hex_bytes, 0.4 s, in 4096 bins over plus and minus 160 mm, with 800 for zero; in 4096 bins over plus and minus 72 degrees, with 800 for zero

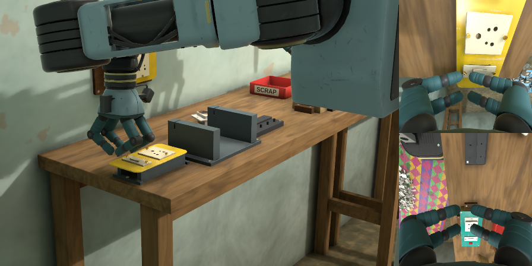R 263 291 1483, 0 100 0, -79 0 62, 14, tips 19 -15 109, 19 15 109, -19 15 109, -19 -15 110. L -147 397 1078, -1 99 -13, 82 -7 -57, 8, tips 19 12 109, 19 -12 109, -19 -11 109, -19 11 109. Base. Camera 434, 0 31 95, 100 0 0

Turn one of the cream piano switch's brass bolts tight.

800800800800800800E138008008008008008008008008008008008008598B480A7A28452A1E28800800800800800800800800800800800800800800800
